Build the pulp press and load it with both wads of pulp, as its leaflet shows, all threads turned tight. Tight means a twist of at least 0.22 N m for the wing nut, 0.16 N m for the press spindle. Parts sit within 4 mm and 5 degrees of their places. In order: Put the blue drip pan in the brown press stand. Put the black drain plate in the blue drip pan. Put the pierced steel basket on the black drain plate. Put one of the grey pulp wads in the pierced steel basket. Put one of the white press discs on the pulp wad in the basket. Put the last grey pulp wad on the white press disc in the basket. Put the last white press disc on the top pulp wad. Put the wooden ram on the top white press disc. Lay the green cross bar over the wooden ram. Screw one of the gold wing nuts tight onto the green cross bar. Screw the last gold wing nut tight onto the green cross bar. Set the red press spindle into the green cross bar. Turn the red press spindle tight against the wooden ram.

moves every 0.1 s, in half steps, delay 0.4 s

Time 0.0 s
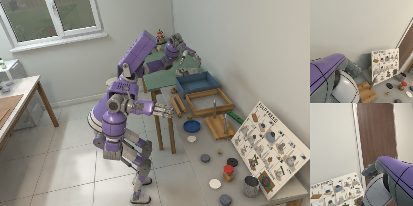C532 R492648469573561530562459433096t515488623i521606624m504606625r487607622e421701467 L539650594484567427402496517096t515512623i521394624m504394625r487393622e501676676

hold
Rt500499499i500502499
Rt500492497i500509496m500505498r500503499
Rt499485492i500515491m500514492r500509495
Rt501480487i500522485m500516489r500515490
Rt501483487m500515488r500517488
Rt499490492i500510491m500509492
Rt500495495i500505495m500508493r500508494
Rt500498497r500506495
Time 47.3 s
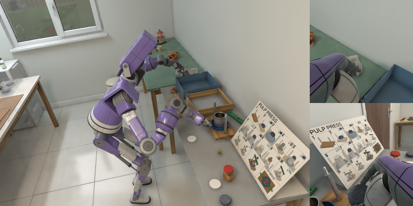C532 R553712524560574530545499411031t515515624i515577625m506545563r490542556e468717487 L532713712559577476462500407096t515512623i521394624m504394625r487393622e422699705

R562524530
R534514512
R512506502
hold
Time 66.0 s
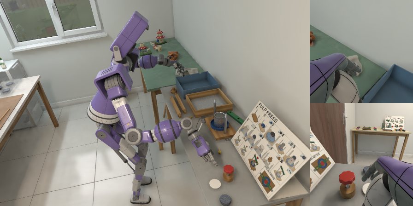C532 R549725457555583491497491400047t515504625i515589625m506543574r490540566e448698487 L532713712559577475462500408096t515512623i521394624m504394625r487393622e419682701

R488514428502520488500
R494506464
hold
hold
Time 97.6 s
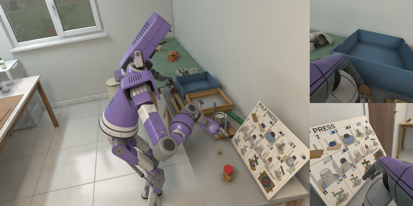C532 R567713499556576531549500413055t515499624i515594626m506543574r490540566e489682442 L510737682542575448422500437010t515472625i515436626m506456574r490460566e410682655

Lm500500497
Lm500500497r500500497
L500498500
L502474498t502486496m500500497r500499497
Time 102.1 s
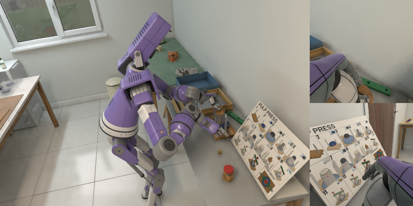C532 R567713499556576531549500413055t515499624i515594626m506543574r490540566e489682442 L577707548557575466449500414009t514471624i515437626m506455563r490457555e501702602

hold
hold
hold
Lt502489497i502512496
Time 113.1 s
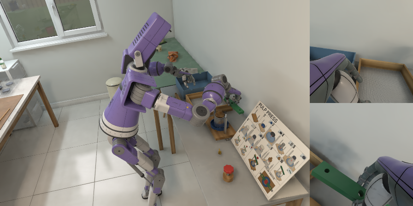C532 R597705556501600500597499526027t515525624i524566625m507566625r490542556e535673486 L544713639531577444413500451026t515482624i515424626m506457574r490460566e433681666

R487500495500502502500
hold
R500498500500500502500
hold
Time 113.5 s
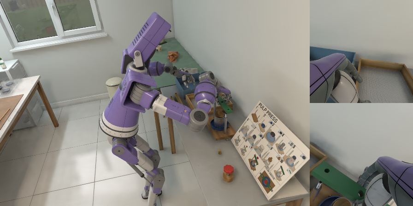C532 R580698548501600500598499518027t515525624i524566625m507566625r490542556e531673476 L544713639531577444413500451026t515482624i515424626m506457574r490460566e433681666

R500498500
hold
hold
hold
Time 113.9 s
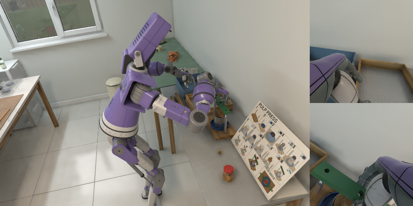C532 R578698548500600500599500517027t515525624i524566625m507566625r490542556e531673475 L544713639531577444413500451026t515482624i515424626m506457574r490460566e433681666

R498498502
hold
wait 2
R502514500
R502528500
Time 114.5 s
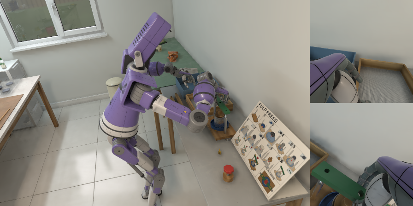C532 R578698548500600500599500517027t515525624i524566625m507566625r490542556e531673475 L544713639531577444413500451026t515482624i515424626m506457574r490460566e433681666

R500534500
R500528498
R500526498
R500522500
R500514500
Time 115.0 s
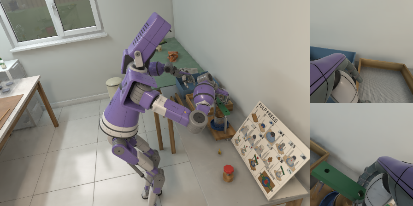C532 R578701548500600500599500517027t515525624i524566625m507566625r490542556e530675475 L544713639531577444413500451026t515482624i515424626m506457574r490460566e433681666

hold
hold
R500500500t501516496i499492498m499492497r500501500
Rt500506499i500497499m500497499
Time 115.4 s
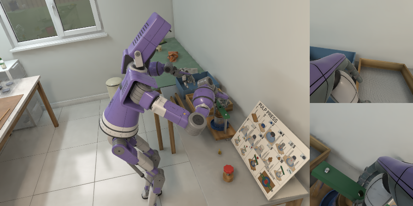C532 R578707548500600500599500517027t515525624i524566625m507566625r490542556e528677474 L544713639531577444413500451026t515482624i515424626m506457574r490460566e433681666

Rt500499500i500501500m500501500r500499500
Rt500499500i500501500m500501500r500499500
Rt500498500i500502500m500502500
Rt500498500i500502500m500502500
Rt500495500i500506500m500506500r500500502
Rt500494500i500508500m500508500r500499505
Rt500496500r500499507
Ri500503500m500503500
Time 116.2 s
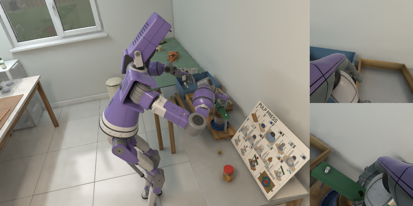C532 R578708548500600500599500517032t515522625i524569625m506569625r490542556e528678474 L544713639531577444413500451026t515482624i515424626m506457574r490460566e433681666

Rr500499505
hold
hold
Rr500500501
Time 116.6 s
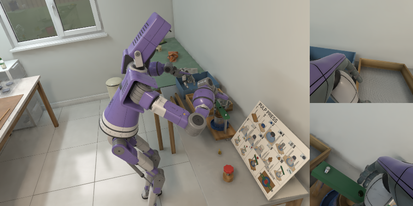C532 R578708548500600500599500517045t515517625i524576626m506576625r490541562e528678474 L544713639531577444413500451026t515482624i515424626m506457574r490460566e433681666

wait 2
R500466500t500498500i500502500m500502500
R500432500
R500418500i500502500m500502500e523460507
R500432500
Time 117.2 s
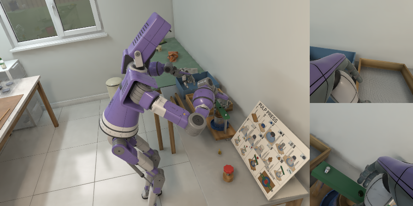C532 R578708548500600500599500517045t515517625i524576626m506576625r490540566e528678474 L544713639531577444413500451026t515482624i515424626m506457574r490460566e433681666

R500458500
hold
hold
hold
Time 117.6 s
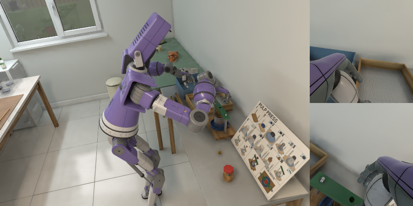C532 R578695548500600500599500517049t515515625i524578625m506578625r490540566e531673475 L544713639531577444413500451026t515482624i515424626m506457574r490460566e433681666

Rt500499500i499502500m500499500
Rt500494501i498508501m499489495
Rt500484501i495516501m498474480
Rt501479500i495523499m499468461
Rt500480497i494516498m501478457
Ri496510497
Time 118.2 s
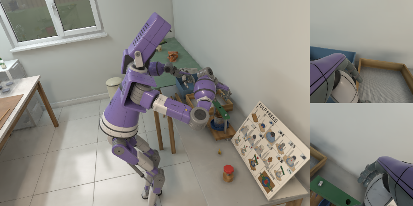C532 R578691548500600500599500517049t515515625i524579626m506579625r490540566e533670476 L544713639531577444413500451026t515482624i515424626m506457574r490460566e433681666

hold
Rm500499496
hold
hold
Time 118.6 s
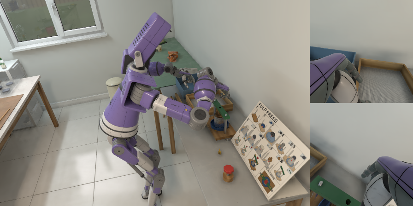C532 R578691548500600500599500517065t515494625i518602625m505545588r490540566e533670476 L544713639531577444413500451026t515482624i515424626m506457574r490460566e433681666

hold
R472500496498486498500t500512502i499495501
R440504494497468495500t500518502i499489501
R416518501495450493500t501517501i500490500
R411534517493442493500t500512500
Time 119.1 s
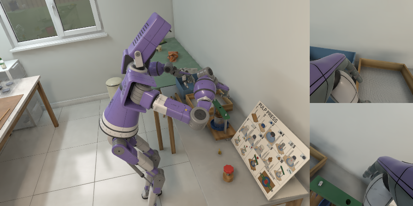C532 R578691548500600500599500517069t515488623i516602625m506543575r490540566e533670476 L544713639531577444413500451026t515482624i515424626m506457574r490460566e433681666

R414556540493436494500t500511500i500494499
R423572556493434494500t500514500i500490500
R432582566495434493500t500512500i500489500e486532509
R431586570495432493500t500508500i500489500
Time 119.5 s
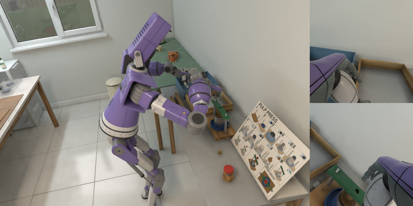C532 R566694548504600498591497541046t515506624i515590626m506543575r490540566e529672470 L544713639531577444413500451026t515482624i515424626m506457574r490460566e433681666

R433586570493434493500t500501500
R433584568493436493500t500501500i500494500
R436580565495438493500i500496499
R441576561495440493500t501512498i501487498m500501498r500500498
